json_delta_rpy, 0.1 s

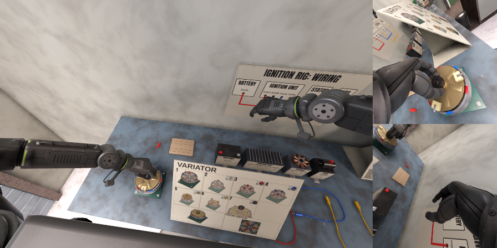R 512 -208 332, 38 0 -92, 32 94 13, 16, tips 13 19 104, 13 59 106, 5 36 62, -9 34 55, -18 33 50. L 326 205 103, 0 0 -100, -19 98 0, 28, tips 13 -19 105, 20 -59 106, 5 -59 106, -8 -34 55, -18 -33 50. Base. Camera 128 9 740, 62 7 -78, 12 -99 0

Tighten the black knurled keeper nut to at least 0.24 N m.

{"right": {"grip": 0.21}, "left": {"position": {"x": -0.2, "y": -0.4, "z": -0.1}, "rotation": {"roll": -0.2, "pitch": 0.0, "yaw": -8.4}, "grip": 0.16, "index": {"index_x": -0.3, "index_y": -0.9, "index_z": -0.3}}}
